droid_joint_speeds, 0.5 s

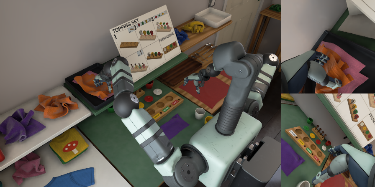R joints 158 75 42 140 73 8 -29, 400 -303 279, 0 0 -100, 100 -1 0, 81, tips 13 -11 103, 18 87 105, 3 90 106, -10 91 103. L joints 126 8 57 59 60 -15 -35, 658 102 369, 0 1 -100, -100 1 0, 67, tips 12 2 104, 18 -78 105, 3 -78 105, -11 -78 102. Torso joints 770. Base. Camera -126 573 1165, 54 -49 -69, -68 -73 -1

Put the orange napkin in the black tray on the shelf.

[0.00, 0.00, 0.00, 0.00, 0.00, 0.00, 0.00, 0.00, 0.000, 0.000, 0.000, 0.000, 0.000, 0.000, 0.000, 0.000, 0.000, 0.000, 0.000, 0.000, 0.01, 0.01, 0.01, 0.03, 0.00, 0.01, 0.01, 0.06, -0.001, 0.009, 0.000, 0.000, -0.007, 0.000, 0.001, -0.012, 0.000, 0.000, -0.007, 0.000, 0.000, 0.000, 0.000, 0.000]
